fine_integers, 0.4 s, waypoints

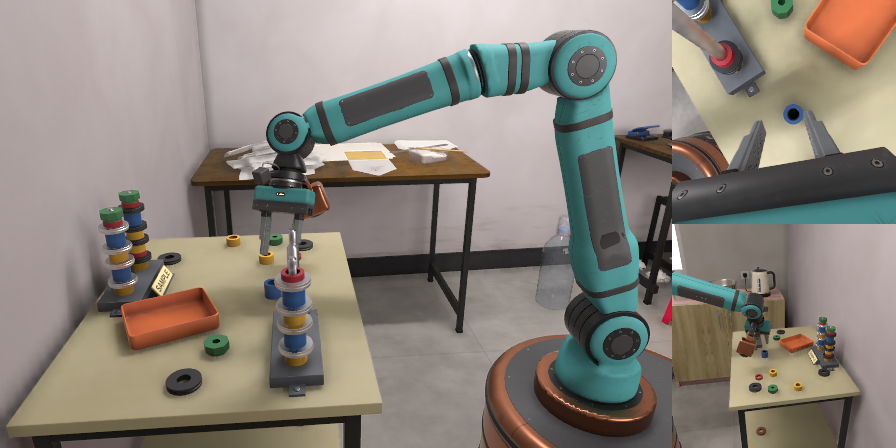R 784 99 95, 11 40 -91, 97 -25 0, 49. Camera 669 1002 489, 0 -94 -35, -100 0 -1
78448,9862,9510,-22509,-17353,-4897,4905

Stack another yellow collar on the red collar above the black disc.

83095,-5551,6737,-22554,-17357,-4865,4905
